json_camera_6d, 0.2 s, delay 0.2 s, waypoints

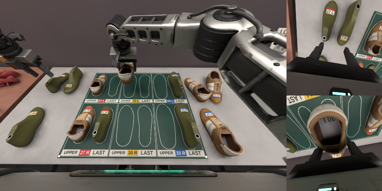R -85 -143 513, 0 39 92, -100 0 0, 72. L -494 -104 469, 0 49 87, 100 0 0, 66. Base. Head 0 53. Camera 447, 0 -61 -80
{"right": {"position": [-0.085, -0.143, 0.513], "rotation": [0.003, 0.920, -0.392, -1.000, 0.003, -0.002], "gripper": 0.072}, "left": {"position": [-0.494, -0.104, 0.469], "rotation": [0.003, -0.873, 0.488, 1.000, 0.002, -0.003], "gripper": 0.066}, "base": [0.000, 0.000, 0.000], "head": [0.001, 0.919]}

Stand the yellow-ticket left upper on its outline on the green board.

{"right": {"position": [-0.083, -0.110, 0.555], "rotation": [0.003, 0.920, -0.392, -1.000, 0.003, -0.002], "gripper": 0.069}, "left": {"position": [-0.494, -0.104, 0.469], "rotation": [0.015, -0.874, 0.485, 1.000, 0.012, -0.008], "gripper": 0.065}, "base": [0.001, 0.000, 0.001], "head": [0.002, 0.919]}
